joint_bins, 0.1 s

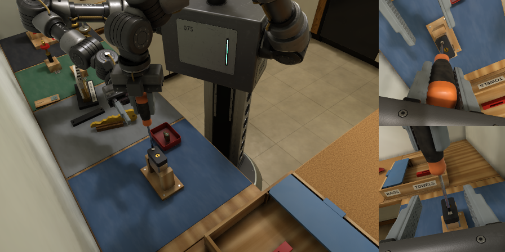R joints 111 46 -118 138 2 -27 -82, 479 -44 1136, 48 84 -26, 87 -49 0, 60. L joints 148 -9 -135 85 -36 61 -146, 505 2 1198, 0 0 -100, -40 92 0, 29. Torso joints 719. Base. Camera 920 370 1689, -60 -35 -72, -46 89 -4

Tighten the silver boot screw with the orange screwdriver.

128 128 128 128 128 128 128 138 122 130 139 124 105 124 160 0 128 128 128 128
